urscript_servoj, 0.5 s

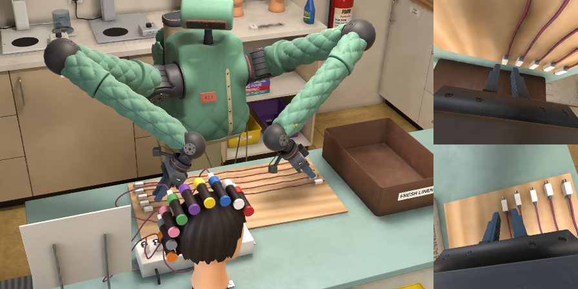R joints -37 133 29 120 -85 91 152, 637 -436 62, -9 -56 -82, -99 16 0, 23. L joints 124 17 -125 107 100 -97 -23, 721 92 59, 10 64 -77, -99 15 0, 23. Torso joints 510. Base. Camera 2145 -910 1210, -78 35 -52, 41 91 0
servoj([-0.6394, 2.3234, 0.5048, 2.1002, -1.4763, 1.5932, 2.6563]) # right
rq_move(202) # right
servoj([2.1556, 0.3021, -2.1883, 1.8592, 1.7491, -1.6979, -0.4101]) # left
rq_move(202) # left
set_torso([0.510])
set_base([0.000, 0.000, 0.0000])

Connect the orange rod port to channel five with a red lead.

servoj([-0.6575, 2.3065, 0.4761, 2.1005, -1.5151, 1.5676, 2.6574]) # right
servoj([2.1323, 0.3203, -2.2069, 1.8674, 1.7154, -1.6806, -0.4067]) # left
set_base([0.000, 0.000, 0.0001])
